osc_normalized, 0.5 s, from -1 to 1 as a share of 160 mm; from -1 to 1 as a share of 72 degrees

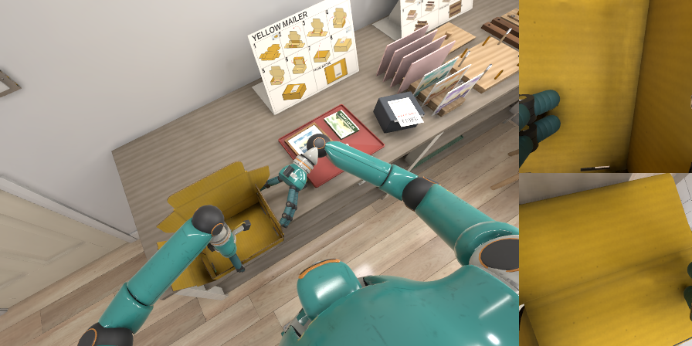R 418 -19 884, -26 91 -31, -95 -19 25, 126, tips 0 -77 145, 12 75 146, -12 75 147. L 361 137 825, -16 0 -99, -99 -1 16, 76, tips 0 48 146, 12 -45 145, -12 -46 145. Base. Camera 158 70 1609, 45 -15 -88, -48 -87 -11

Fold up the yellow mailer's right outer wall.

[0.000, 0.000, 0.000, 0.000, 0.000, 0.000, -0.88, 0.000, 0.010, 0.002, 0.000, 0.000, 0.000, 0.000, 0.000, 0.000, 0.022, 0.001, 0.003, -0.004, 0.016, 0.002, 0.12, 0.000, -0.052, -0.007, 0.000, 0.044, -0.003, 0.000, 0.045, -0.004, 0.000, 0.000, 0.000]
